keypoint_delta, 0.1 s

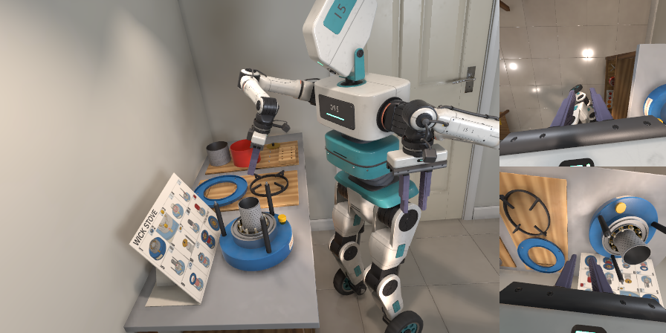R -97 583 1116, -37 93 5, -15 -1 -99, 32. L 344 572 736, 0 100 0, -100 0 -3, 37. Base. Camera 829, -8 45 89, 98 18 0

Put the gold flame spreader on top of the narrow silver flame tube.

R504511565511505499511506499 L500500500500500500500500500 B500500500
